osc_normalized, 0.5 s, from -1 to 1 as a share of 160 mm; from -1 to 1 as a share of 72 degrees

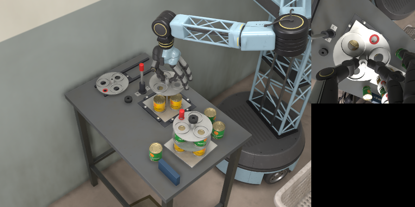R 671 75 175, -4 4 -100, -73 68 5, 14, tips 0 -20 175, 30 94 176, 0 17 178, -30 95 176. Base. Camera 1225 1204 1324, -28 -63 -72, -91 41 0

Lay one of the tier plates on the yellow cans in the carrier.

[-0.006, -0.001, -0.368, 0.000, 0.000, 0.000, 1.00, 0.000, 0.000, 0.000, 0.000, 0.000, 0.000, 0.000, 0.000, 0.000, 0.000, 0.000, 0.000, 0.000, 0.000, 0.000]
